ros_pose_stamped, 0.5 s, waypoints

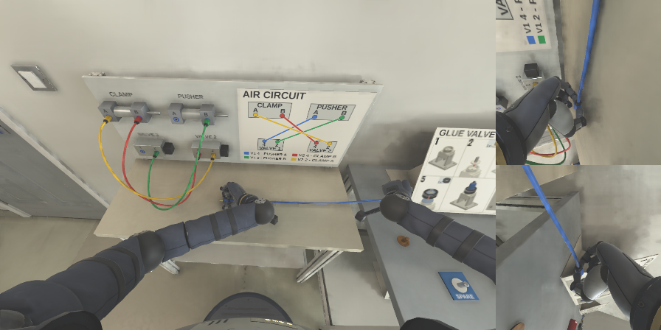R 469 -528 51, -3 -76 -64, 100 -4 0, 4, tips 18 33 106, 18 59 108, 6 45 62, -10 43 56, -22 42 51. L 487 102 3, 2 77 -64, -100 3 0, 3, tips 18 -33 106, 18 -58 108, 7 -43 71, -10 -40 63, -21 -40 57. Base. Camera 127 1 651, 64 1 -77, 2 -100 0
right_pose: {position: {x: 0.4688, y: -0.5276, z: 0.0515}, orientation: {x: 0.653, y: 0.629, z: -0.305, w: 0.292}}
right_gripper: {position: 0.0040}
right_thumb: {thumb_x: 0.0183, thumb_y: 0.0331, thumb_z: 0.1062}
right_index: {index_x: 0.0182, index_y: 0.0590, index_z: 0.1076}
right_middle: {middle_x: 0.0061, middle_y: 0.0452, middle_z: 0.0623}
right_ring: {ring_x: -0.0104, ring_y: 0.0432, ring_z: 0.0558}
right_little: {little_x: -0.0218, little_y: 0.0419, little_z: 0.0510}
left_pose: {position: {x: 0.4872, y: 0.1016, z: 0.0033}, orientation: {x: -0.632, y: 0.649, z: 0.296, w: 0.304}}
left_gripper: {position: 0.0031}
left_thumb: {thumb_x: 0.0178, thumb_y: -0.0327, thumb_z: 0.1065}
left_index: {index_x: 0.0183, index_y: -0.0582, index_z: 0.1080}
left_middle: {middle_x: 0.0065, middle_y: -0.0435, middle_z: 0.0712}
left_ring: {ring_x: -0.0099, ring_y: -0.0398, ring_z: 0.0632}
left_little: {little_x: -0.0212, little_y: -0.0396, little_z: 0.0569}
base: {forward: 0.0000, left: 0.0000, turn_left: 0.000}

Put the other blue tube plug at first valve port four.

right_pose: {position: {x: 0.4689, y: -0.5276, z: 0.0515}, orientation: {x: 0.653, y: 0.629, z: -0.305, w: 0.292}}
right_gripper: {position: 0.0000}
right_thumb: {thumb_x: 0.0185, thumb_y: 0.0405, thumb_z: 0.1019}
right_index: {index_x: 0.0201, index_y: 0.0503, index_z: 0.1028}
right_middle: {middle_x: 0.0062, middle_y: 0.0448, middle_z: 0.0626}
right_ring: {ring_x: -0.0101, ring_y: 0.0426, ring_z: 0.0558}
right_little: {little_x: -0.0212, little_y: 0.0414, little_z: 0.0511}
left_pose: {position: {x: 0.4871, y: 0.0986, z: 0.0245}, orientation: {x: -0.632, y: 0.649, z: 0.296, w: 0.304}}
left_gripper: {position: 0.0002}
left_thumb: {thumb_x: 0.0188, thumb_y: -0.0408, thumb_z: 0.1015}
left_index: {index_x: 0.0203, index_y: -0.0492, index_z: 0.1020}
left_middle: {middle_x: 0.0066, middle_y: -0.0435, middle_z: 0.0662}
left_ring: {ring_x: -0.0098, ring_y: -0.0408, ring_z: 0.0579}
left_little: {little_x: -0.0209, little_y: -0.0402, little_z: 0.0529}
